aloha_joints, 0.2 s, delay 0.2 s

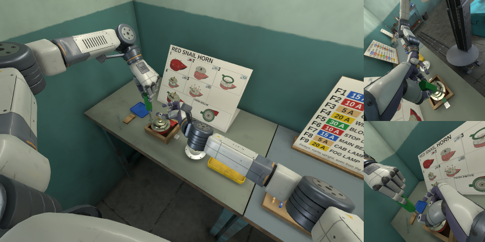R joints 55 -2 -84 74 -8 -25 144, 540 305 165, -3 95 -31, 100 3 0, 22, tips 15 21 124, 15 73 125, 6 43 74, -10 40 66, -21 39 60. L joints 94 57 -103 68 132 -89 -101, 539 367 207, 0 0 -100, 32 95 0, 11, tips 15 -27 124, 15 -62 126, 7 -45 63, -10 -43 56, -22 -42 51. Torso joints 776. Base. Head 24 48. Camera 122 32 646, 61 27 -74, 41 -91 0
[1.636, 0.992, -1.793, 1.187, 2.303, -1.548, -1.768, 0.12, 0.015, -0.027, 0.124, 0.015, -0.062, 0.126, 0.007, -0.045, 0.063, -0.010, -0.043, 0.056, -0.022, -0.042, 0.051, 0.954, -0.036, -1.472, 1.299, -0.134, -0.430, 2.522, 0.23, 0.015, 0.021, 0.124, 0.015, 0.073, 0.125, 0.006, 0.043, 0.074, -0.010, 0.040, 0.066, -0.021, 0.039, 0.060, 0.776, 0.000, 0.000, 0.000, 0.420, 0.838]

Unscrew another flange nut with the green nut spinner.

[1.715, 1.256, -1.858, 1.578, 2.114, -0.966, -0.914, 0.00, 0.018, -0.046, 0.118, 0.018, -0.044, 0.119, 0.007, -0.045, 0.063, -0.010, -0.043, 0.056, -0.022, -0.042, 0.050, 0.953, -0.037, -1.471, 1.296, -0.136, -0.428, 2.522, 0.23, 0.015, 0.021, 0.124, 0.015, 0.073, 0.125, 0.006, 0.043, 0.074, -0.010, 0.040, 0.066, -0.021, 0.039, 0.059, 0.776, 0.000, 0.000, 0.000, 0.418, 0.837]
